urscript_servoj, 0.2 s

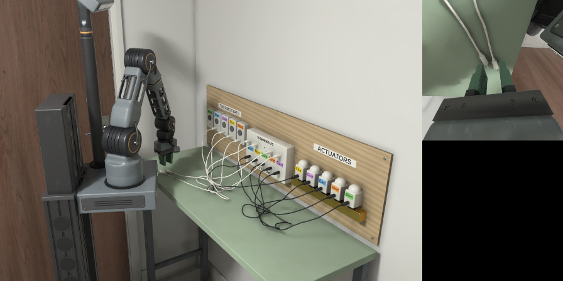R joints -60 22 135 5 22 -74, 216 277 71, -2 3 -100, -78 -63 0, 27. Torso joints 576. Base. Camera 246 -1516 837, 9 93 -35, 99 -10 0
servoj([-1.0387, 0.3900, 2.3563, 0.0797, 0.3824, -1.2855])
rq_move(183)
set_torso([0.576])
set_base([0.000, 0.000, 0.0000])

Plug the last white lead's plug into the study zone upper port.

servoj([-1.0486, 0.3957, 2.3553, 0.0927, 0.3773, -1.2969])
set_base([0.000, 0.000, 0.0004])
